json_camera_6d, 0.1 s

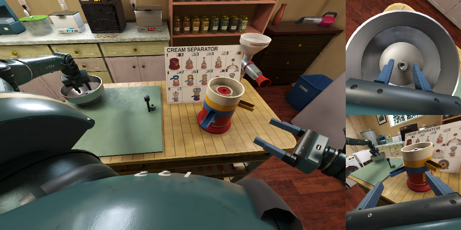R 290 51 400, -64 -44 63, 76 -49 44, 99. L -503 -145 738, -18 41 90, 87 -36 34, 44. Base. Head 31 48. Camera 527, 0 -67 -74
{"right": {"position": [0.290, 0.051, 0.400], "rotation": [-0.112, -0.756, -0.645, 0.757, -0.486, 0.438], "gripper": 0.099}, "left": {"position": [-0.503, -0.145, 0.738], "rotation": [-0.463, -0.839, 0.288, 0.869, -0.364, 0.337], "gripper": 0.044}, "base": [0.000, 0.000, 0.000], "head": [0.534, 0.838]}

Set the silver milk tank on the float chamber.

{"right": {"position": [0.291, 0.051, 0.400], "rotation": [-0.113, -0.756, -0.645, 0.755, -0.487, 0.439], "gripper": 0.099}, "left": {"position": [-0.503, -0.131, 0.754], "rotation": [-0.462, -0.839, 0.287, 0.869, -0.364, 0.336], "gripper": 0.044}, "base": [0.000, 0.000, 0.000], "head": [0.533, 0.838]}
